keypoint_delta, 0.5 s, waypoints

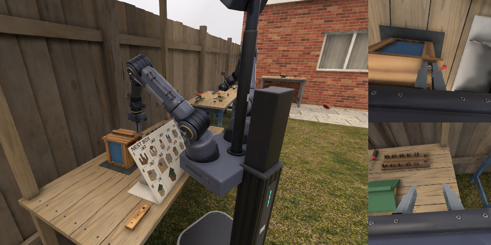R 255 273 1443, -69 64 34, 44 0 90, 50. L -290 441 1023, 0 100 0, 92 0 -38, 7. Base. Camera 641, 0 35 94, 100 0 0

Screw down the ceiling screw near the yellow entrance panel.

R500500500 L501500501476500489522500509 B500500500
